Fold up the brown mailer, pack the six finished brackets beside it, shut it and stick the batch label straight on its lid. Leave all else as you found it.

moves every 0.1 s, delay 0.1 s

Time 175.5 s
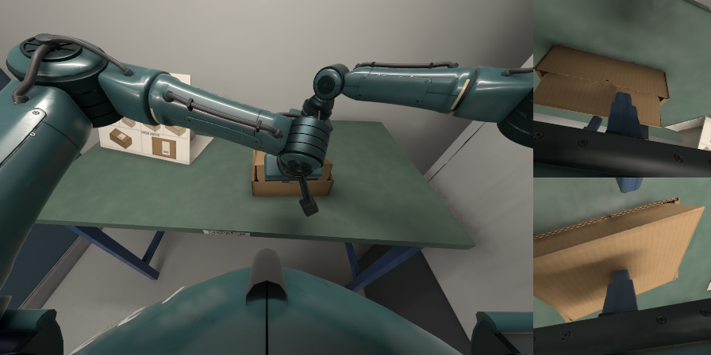C546 R519588351474596509404474498000e590527299 L508585325499589545400500498000e432521306 E500546

R500512496 L468477496482500500500
R500512497 L467476496482500500500
R500512498 L468476496482500500500e471496491
R500512498 L468477496482500500500e475496491
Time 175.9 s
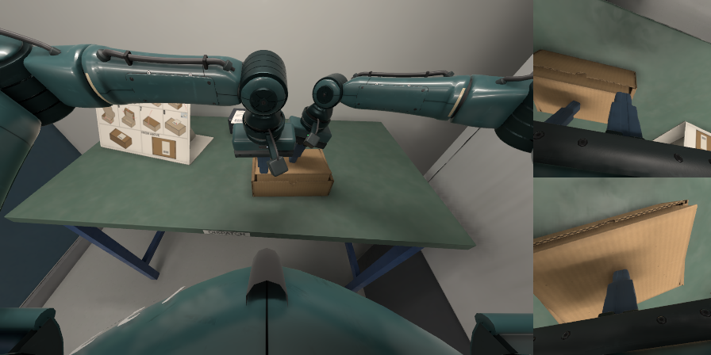C546 R519594350474596508404474498000e591529300 L492574323500599516400500498000e418520302 E500546

R500511499 L470479496483500500500e480498492
R500507499 L482487497489500500500
R500503499 L494495499
L500500500
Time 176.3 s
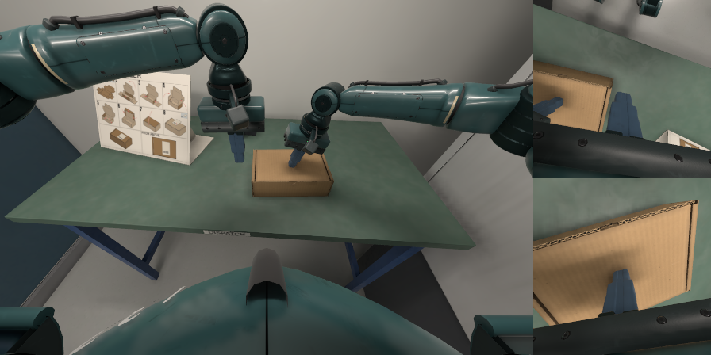C546 R519596350474596508404474498000e591530300 L484568322500600500400500498000e412520300 E500546

hold
hold
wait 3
L500500501
hold
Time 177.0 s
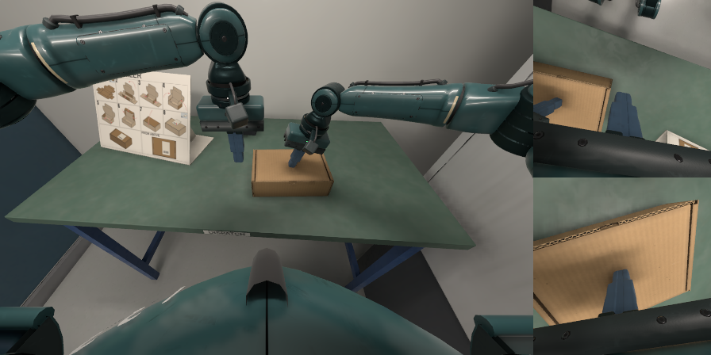C546 R519596350474596508404474498000e591530300 L484568323500600500400500498000e412520300 E500546

hold
hold
R504488500501499500500 L498504510504504504524
R509476502503497500500 L496507521509509507500
R518475507508494500500 L496507524511512509500
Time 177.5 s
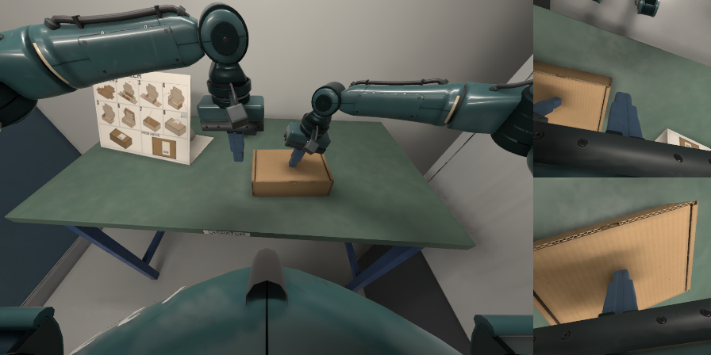C546 R520593350474596509404474496000e593528298 L483569326496600504400496502002e414520301 E500546

R527481511511491500500e523493484 L496507524511512509500
R532484512513490501500e527496481 L496508524510511509500
R533485512514490501500e528499479 L495508525511511509500
R533485512514490501500 L496507524511511509500
